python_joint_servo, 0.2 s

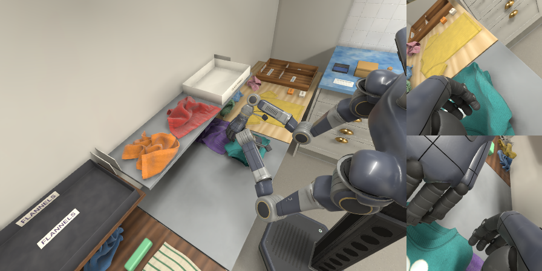R joints 3 37 0 69 36 -90 -79, 572 -123 132, 17 -2 -99, 19 98 1, 40, tips 15 19 124, 21 74 125, 4 75 125, -13 75 122, -28 77 109. L joints 5 37 -47 78 55 -79 -48, 438 -76 123, 0 0 -100, 4 100 0, 40, tips 15 -19 124, 21 -74 125, 4 -74 125, -13 -75 122, -28 -76 110. Torso joints 666. Base. Camera 238 622 978, 43 -56 -71, -84 -54 -8
right.servo_j([0.053, 0.648, -0.006, 1.210, 0.626, -1.577, -1.387])
right.gripper.move(0.040)
right.move_thumb(0.015, 0.019, 0.124)
right.move_index(0.021, 0.074, 0.125)
right.move_middle(0.004, 0.075, 0.125)
right.move_ring(-0.013, 0.075, 0.122)
right.move_little(-0.028, 0.077, 0.109)
left.servo_j([0.079, 0.653, -0.813, 1.369, 0.952, -1.387, -0.844])
left.gripper.move(0.040)
left.move_thumb(0.015, -0.019, 0.124)
left.move_index(0.021, -0.074, 0.125)
left.move_middle(0.004, -0.074, 0.125)
left.move_ring(-0.013, -0.075, 0.122)
left.move_little(-0.028, -0.076, 0.110)
torso.move(0.666)
base.move(0.000, 0.000, 0.000)

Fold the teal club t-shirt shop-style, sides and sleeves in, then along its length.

right.servo_j([0.045, 0.675, -0.021, 1.144, 0.641, -1.569, -1.453])
right.move_middle(0.004, 0.074, 0.125)
right.move_little(-0.027, 0.077, 0.109)
left.servo_j([0.054, 0.674, -0.815, 1.307, 0.996, -1.387, -0.931])
